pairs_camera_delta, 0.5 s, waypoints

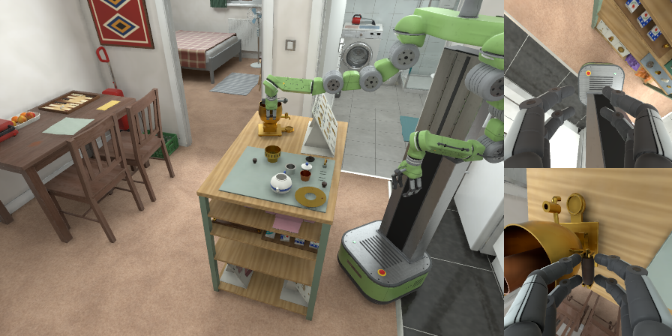R 112 -313 1744, 3 50 86, -1 86 -50, 18, tips 19 -17 146, 18 17 146, -18 17 146, -18 -17 146. L 680 97 1321, 2 81 58, -39 -53 75, 40, tips 18 28 146, 18 -28 146, -18 -28 146, -18 28 146. Base. Camera 1794, -2 -81 -58

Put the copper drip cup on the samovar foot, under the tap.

R: position x=+0 y=-6 z=-8 rotation rx=+0.0 ry=+0.0 rz=+0.0 grip=+6 thumb thumb_x=+0 thumb_y=-3 thumb_z=+0 index index_x=+0 index_y=+3 index_z=+0 middle middle_x=+0 middle_y=+2 middle_z=+0 ring ring_x=+0 ring_y=-2 ring_z=+0 | L: position x=+0 y=+0 z=+0 rotation rx=+0.1 ry=+0.0 rz=+0.0 grip=-1 thumb thumb_x=+0 thumb_y=+0 thumb_z=+0 index index_x=+0 index_y=+0 index_z=+0 middle middle_x=+0 middle_y=+0 middle_z=+0 ring ring_x=+0 ring_y=+0 ring_z=+0 | base forward=+0 left=+0 turn_left=+0.0
